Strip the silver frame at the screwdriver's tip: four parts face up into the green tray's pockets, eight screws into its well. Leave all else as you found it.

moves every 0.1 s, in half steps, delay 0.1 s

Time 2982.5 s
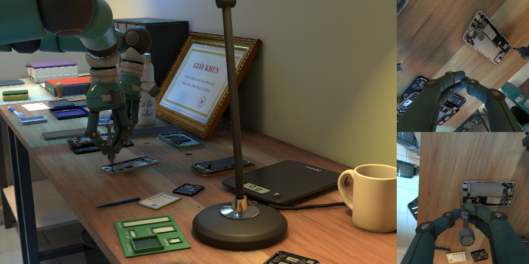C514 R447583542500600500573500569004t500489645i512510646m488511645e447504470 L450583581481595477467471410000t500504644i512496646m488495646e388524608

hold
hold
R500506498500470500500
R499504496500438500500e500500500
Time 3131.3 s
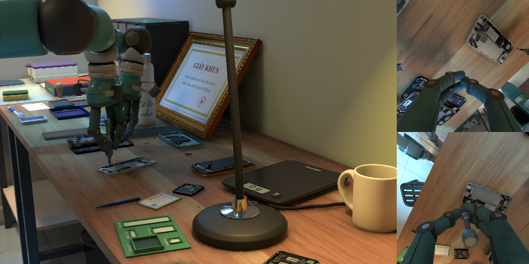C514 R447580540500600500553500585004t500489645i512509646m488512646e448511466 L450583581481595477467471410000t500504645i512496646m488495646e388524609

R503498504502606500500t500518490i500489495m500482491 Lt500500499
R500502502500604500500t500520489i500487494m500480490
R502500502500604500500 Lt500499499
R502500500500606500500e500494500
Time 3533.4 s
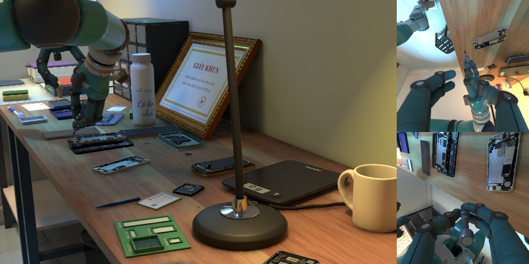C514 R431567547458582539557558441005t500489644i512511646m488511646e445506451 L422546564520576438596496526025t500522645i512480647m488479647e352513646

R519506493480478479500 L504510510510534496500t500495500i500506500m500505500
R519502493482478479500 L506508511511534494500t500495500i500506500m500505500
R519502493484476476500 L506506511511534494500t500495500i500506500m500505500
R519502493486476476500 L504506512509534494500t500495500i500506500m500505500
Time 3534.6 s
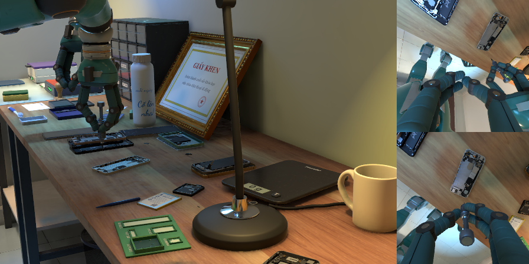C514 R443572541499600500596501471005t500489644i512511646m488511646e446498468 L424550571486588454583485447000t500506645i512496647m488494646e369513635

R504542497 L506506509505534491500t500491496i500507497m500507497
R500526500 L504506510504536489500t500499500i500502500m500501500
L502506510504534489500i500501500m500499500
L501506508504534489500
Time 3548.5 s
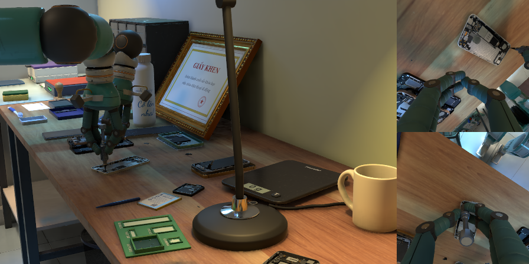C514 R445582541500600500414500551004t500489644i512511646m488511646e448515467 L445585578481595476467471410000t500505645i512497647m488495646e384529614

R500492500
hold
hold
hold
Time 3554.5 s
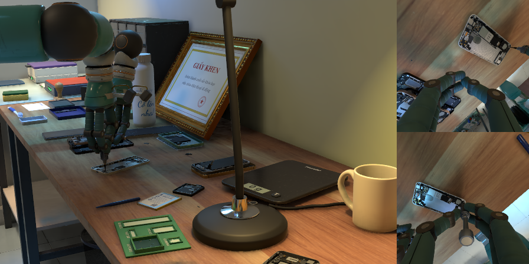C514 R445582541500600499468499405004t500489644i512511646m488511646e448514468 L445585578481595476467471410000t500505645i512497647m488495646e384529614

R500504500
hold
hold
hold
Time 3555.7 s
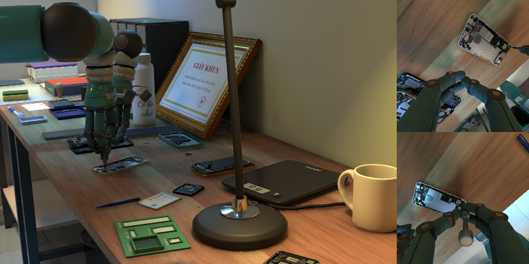C514 R445582542500600499468499405004t500489644i512511646m488511646e448514468 L445585578481595476467471410000t500505645i512497647m488495646e384529614

hold
R500496500
R500492500
R500488500
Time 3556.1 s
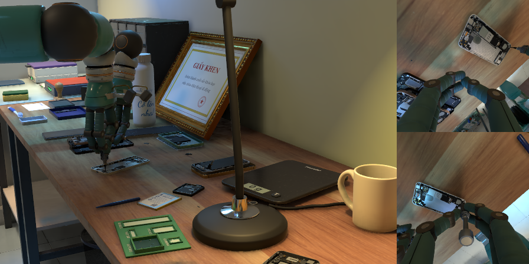C514 R445582542500600499468499405004t500489644i512511646m488511646e448514468 L445585578481595476467471410000t500505645i512497647m488495646e384529614

R500486500502506500500
R502490500502542500500
R504496497500580500500
R504500497500598500500e500496498
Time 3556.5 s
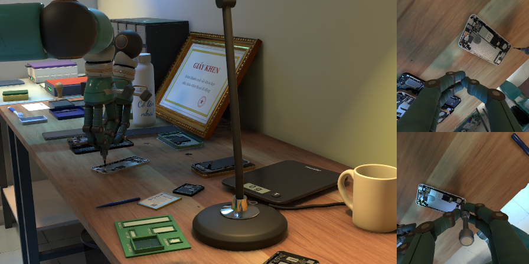C514 R445579542500600500456500410004t500489644i512511646m488511646e448513467 L445585578481595476467471410000t500505645i512497647m488495646e384529614

R502500498500602500500
R502500498500602500500
R502502498500602500500
R502500498500602500500e500496500
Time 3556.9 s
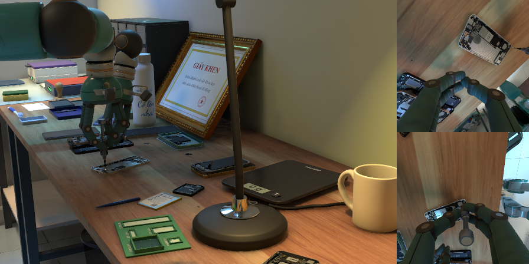C514 R445579541500600500407500463004t500489644i512511646m488511646e448513467 L445585578481595476467471410000t500505645i512497647m488495646e384529614

R500500498500602500500
R498498498500602500500
R497500496500602500500
R499500496500604500500e500496498
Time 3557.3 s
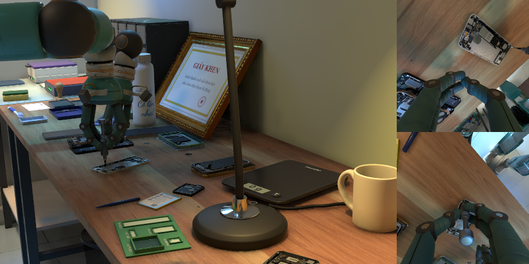C514 R445579540500600500411500545004t500489644i512511646m488511646e448513466 L445585578481595476467471410000t500505645i512497647m488495646e384529614

R498500498500604500500
R498498500500602500500
R496500499500602500500
R498500498500602500500e500496498
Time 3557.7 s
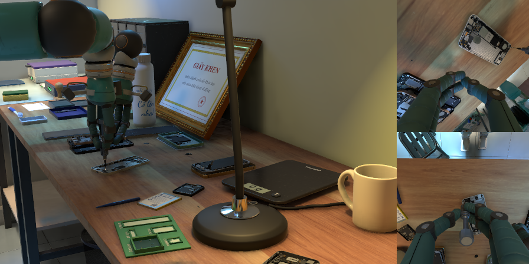C514 R445579540500600500466500594004t500489644i512511646m488511646e448513466 L445585578481595476467471410000t500505645i512497647m488495646e384529614

R498500500500596500500
R498500500500562500500
hold
hold
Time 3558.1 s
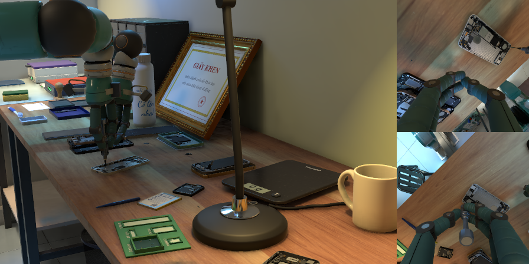C514 R444579540500600500519500598004t500489644i512511646m488511646e448512466 L445585578481595476467471410000t500505645i512497647m488495646e384529614

hold
R502476498
R503456493500502500500
R507460481500514500500
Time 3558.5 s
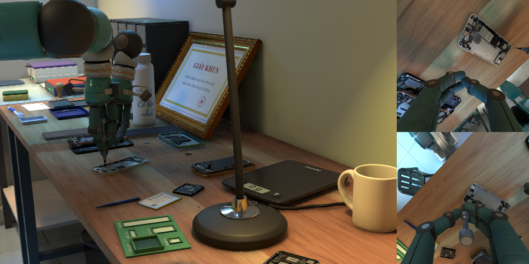C514 R444578540500600500521500598004t500489644i512511646m488511646e448512466 L445585578481595476467471410000t500505645i512497647m488495646e384529614

R513480466500528500500
R515494457500534500500 L500500500
R517498453500536500500
R516500451500536500500e491486455
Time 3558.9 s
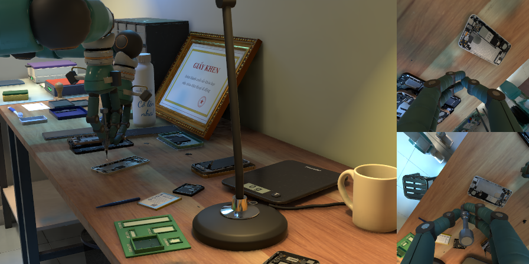C514 R447572532500600500540500592004t500489644i512511646m488511646e446508456 L445585578481595476467471410000t500505645i512497647m488495646e384529614

R516500451500536500500e490490453
R518500450500536500500e489490455
R516502449500536502500
R518496450500536500500
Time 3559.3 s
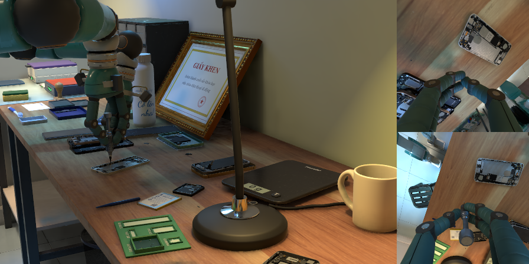C514 R450573523500600500560500580004t500489644i512511646m488511646e445507449 L444585578480595476467471410000t500505645i512497647m488495646e384529614

R516502451498536500500
R516500451500536500500
R516500451500534500500
R516500451500534500500
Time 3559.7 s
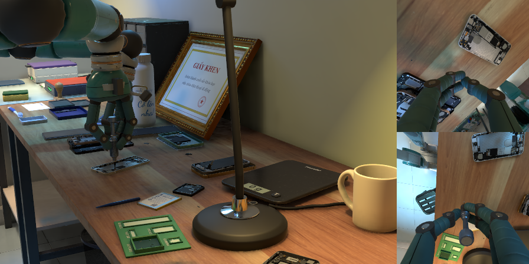C514 R454572512500600500579500561004t500489644i512511646m488511646e441505439 L445585578481595476467471410000t500505645i512497647m488495646e384529614

R516500451500536500500
R516500451500536500500
R517498453500536500500
R516498451500536500500
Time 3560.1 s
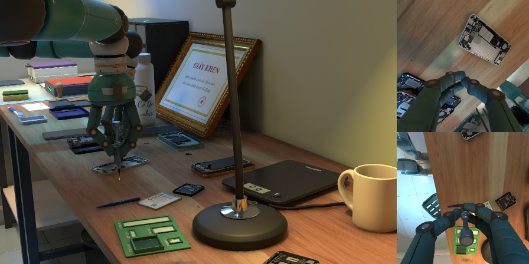C514 R457572502500600500593500538004t500489644i512511646m488511646e437504430 L445585578481595476467471410000t500505645i512497647m488495646e384529614

R518500450500536500500
R518500450500536500500
R516500451500536500500
R516500451500536500500
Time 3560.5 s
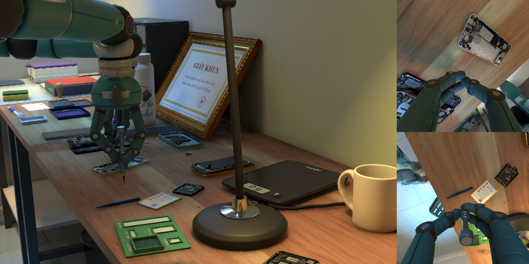C514 R461572491500600500599500512004t500489644i512511646m488511646e432502423 L445585578481595476467471410000t500505645i512497647m488495646e384529614

R516500451500534500500
R516500451498534500500
R516498451498536500500
R516498451500536500500
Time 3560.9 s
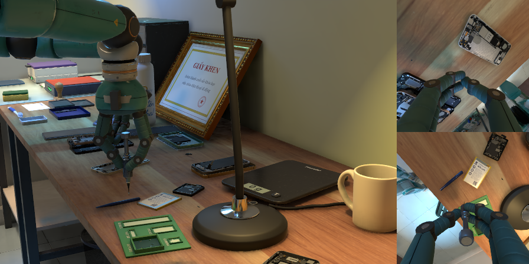C514 R465572479499600500598500482004t500489644i512511646m488511646e426500416 L445585578481595476467471410000t500505645i512497647m488495646e384529614

R516500451500536500500
R516500451500536500500
R518500450500536498500
R516500451500536498500
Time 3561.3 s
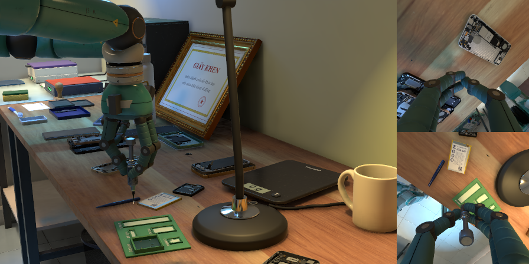C514 R469572469500600500590500456004t500489644i512511646m488511646e422498412 L445585578481595476467471410000t500505645i512497647m488495646e384529614

R516500451500536500500
R516498451500536500500
R516500451500536500500
R516502451500536500500
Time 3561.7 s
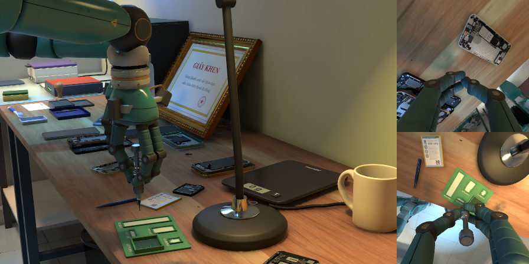C514 R472572459500600500577500437004t500489644i512511646m488511646e419497410 L445585578481595476467471410000t500505645i512497647m488495646e384529614

R515506455500532500500
R509518470500522500500
R504530485
R501522496
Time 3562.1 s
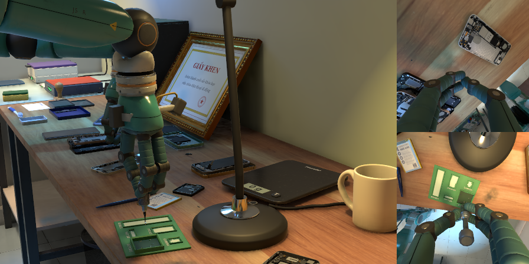C514 R475575450500600500560500420004t500489644i512511646m488511646e417497408 L445585578481595476467471410000t500505645i512497647m488495646e384529614

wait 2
R500500502
hold
R500504500
R496508499
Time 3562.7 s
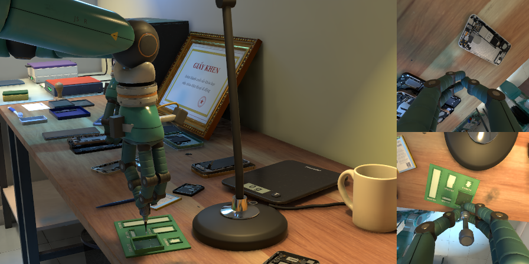C514 R475577450500600500561500420004t500489644i512511646m488511646e417497408 L445585578481595476467471410000t500505645i512497647m488495646e384529614

R496514501
R498516500
R500516500
R500512500
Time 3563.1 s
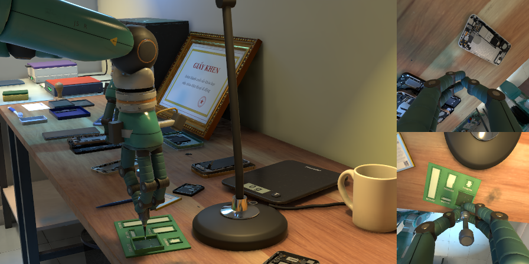C514 R474579450500600500561500421004t500489644i512511646m488511646e417498408 L445585578481595476467471410000t500505645i512497647m488495646e384529614

R500508500
R500506500
R500504500
R500504500
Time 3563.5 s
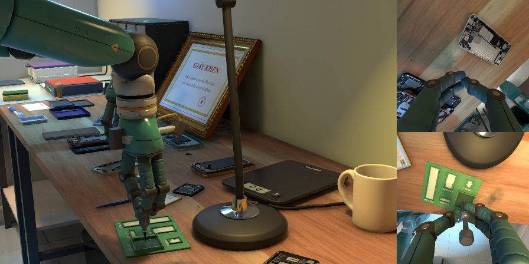C514 R474581450500600500561500421004t500489644i512511646m488511646e418498408 L445585578481595476467471410000t500505645i512497647m488495646e384529614

hold
hold
hold
hold
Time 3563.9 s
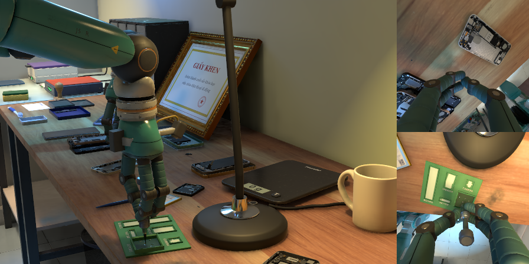C514 R474582450500600500561500421004t500489644i512511646m488511646e418499408 L445585578481595476467471410000t500505645i512497647m488495646e384529614

R500500500
R500502500
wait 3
R500500500
R500502500
hold
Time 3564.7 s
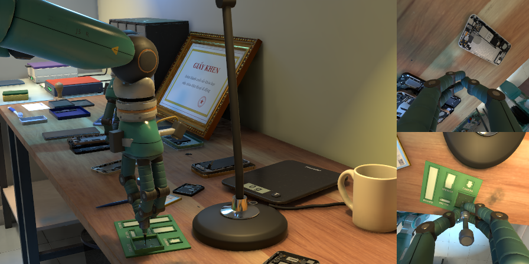C514 R474582450500600500561500421004t500489644i512511646m488511646e418499408 L445585578481595476467471410000t500505645i512497647m488495646e384529614

hold
hold
hold
R500502500
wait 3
R502502502
hold
R504500501
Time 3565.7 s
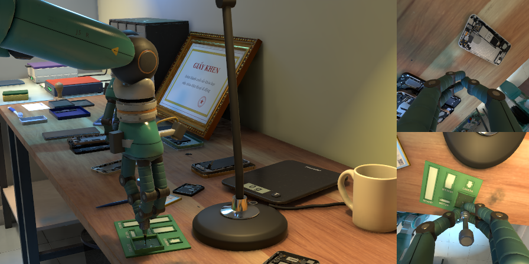C514 R475583450500600500561500421004t500489644i512511646m488511646e418499409 L445585578481595476467471410000t500505645i512497647m488495646e384529614

R504500501
R505500503
hold
R500496502
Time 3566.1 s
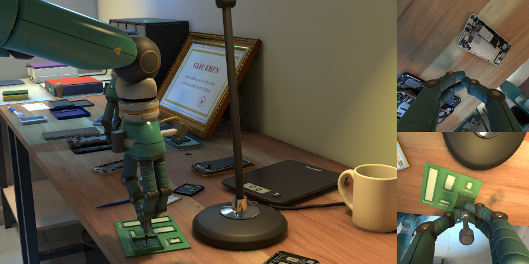C514 R475583451500600500561500420004t500489644i512511646m488511646e419499409 L445585578481595476467471410000t500505645i512497647m488495646e384529614

R500494500
R500490500
R497484496
R491480493
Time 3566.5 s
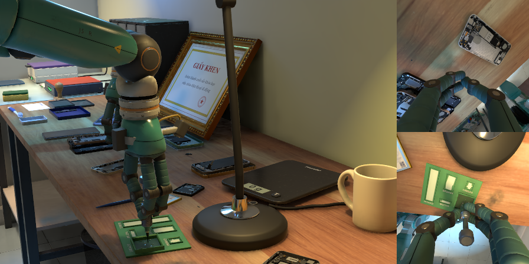C514 R475581451500600500561500421004t500489644i512511646m488511646e418499409 L445585578481595476467471410000t500505645i512497647m488495646e384529614

R484478488
R479478485
R477486484
R477496484
